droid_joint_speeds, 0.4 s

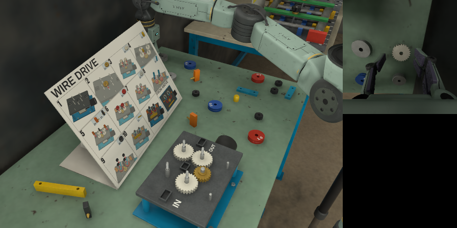R joints 37 98 -91 48 -83 95 -80, 889 -150 865, 0 0 -100, 100 2 0, 69. Torso joints 613. Base. Camera 299 706 1467, 38 -66 -65, -87 -49 0

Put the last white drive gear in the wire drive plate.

[-0.02, -0.04, -0.02, -0.03, -0.02, -0.04, -0.02, 0.43, 0.000, 0.000, 0.000, 0.000]
